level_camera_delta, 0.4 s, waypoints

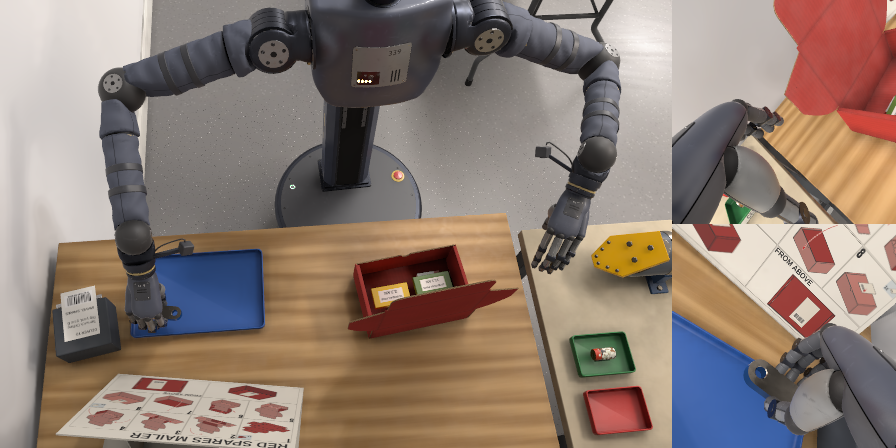R -342 1314 368, 1 100 2, 6 2 -100, 25, tips 16 26 124, 20 67 125, 4 65 125, -13 63 122, -27 63 109. L 496 1181 491, -11 97 -24, 38 26 89, 96, tips 15 12 123, 21 -106 124, 4 -106 125, -13 -106 122, -28 -104 102. Base. Camera 1383, 3 91 41, 100 -4 0

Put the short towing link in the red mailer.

R569459506495498499485t499521494i500488497m500496498r500496499l500500500 L501500500500500500499t500500500i500500500m500500500r500500500l500500501 B500500500
